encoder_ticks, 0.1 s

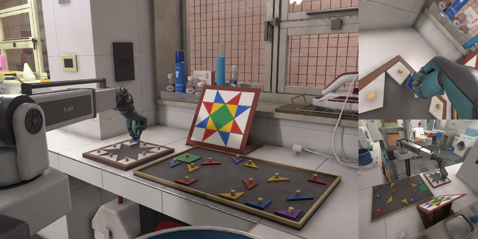R joints -13 87 160 -15 -52 24, 784 149 927, 0 0 -100, 99 -10 0, 6, tips 15 37 122, 23 59 122, 6 57 123, -8 29 71, -18 31 64. Torso joints 666. Base. Camera -388 -659 1307, 87 44 -21, 44 -90 -3
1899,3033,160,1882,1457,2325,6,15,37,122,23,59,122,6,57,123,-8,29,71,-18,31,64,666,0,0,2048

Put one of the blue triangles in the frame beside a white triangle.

1894,3031,161,1880,1458,2331,0,15,41,121,23,57,122,6,56,122,-8,29,70,-17,31,64,666,0,0,2048
